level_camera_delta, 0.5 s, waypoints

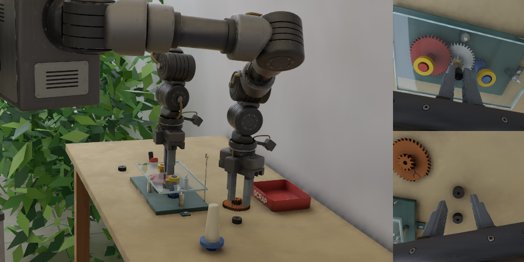R 134 562 1443, 0 100 -1, 70 0 -72, 40. L -49 551 1612, 0 100 0, 34 0 -94, 13. Base. Camera 627, 1 26 97, 100 -5 0

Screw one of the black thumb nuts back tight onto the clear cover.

R500500500 L499513500500500500487 B500500500
